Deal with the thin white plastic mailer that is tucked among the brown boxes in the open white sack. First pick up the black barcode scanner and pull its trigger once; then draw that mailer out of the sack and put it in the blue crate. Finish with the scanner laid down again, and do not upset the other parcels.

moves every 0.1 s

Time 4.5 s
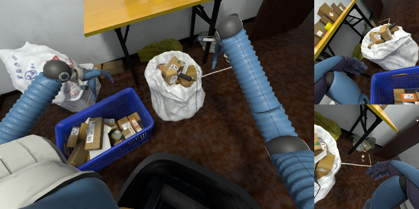C556 R569631401500600500546500589116t515473639i523611642m506611642r489611637e601638280 L414633367500600500454500411116t515527639i523389642m506389642r489388637e330617255

R500498499 L500498499
R496503502501501501500t500503501i500496500m500496500r500496500e501498502
R491510507502502502500t500506502i500493500m500493500r500493500e504495503
R485519514502503503500t500509502i500490500m500490500r500490500e497497504
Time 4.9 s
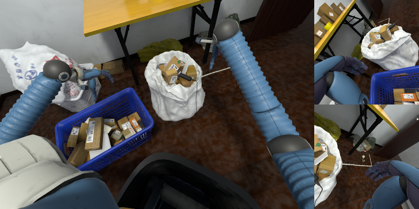C556 R566633402499600501547500588116t515476640i523607642m506607642r489608637e602637281 L414633367500600500454500411116t515527639i523389642m506389642r489388637e330616255

R479525519503505504500t500510501i500490500m500490500r500490500e483503506
R474531522504506505500t500509503i500490500m500489500r500489500
R472533523504505505500t500509501i500490500m500489500r500489500
R473532524504505504500t500511500i500489500m500489500r500489500e474504507
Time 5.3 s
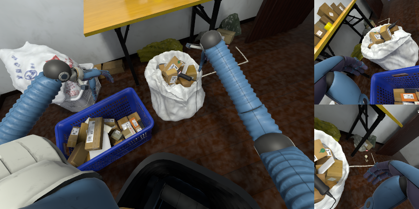C556 R554648413492599506554500584086t515490643i523592642m506591642r490592637e593639283 L414633366500600500454500411116t515527639i523389642m506389642r489388637e330616255

R473532524504506504500t500512500i500489500m500489500r500490500e489493510
R474531523505505504500t500505500i500489500m500490500r500490500e502483514
R475531522504505504500t500503500i500495500m500495500r500495500e506478517
R480525517503504504500t500504498i500495500m500495500r500495500e504478517
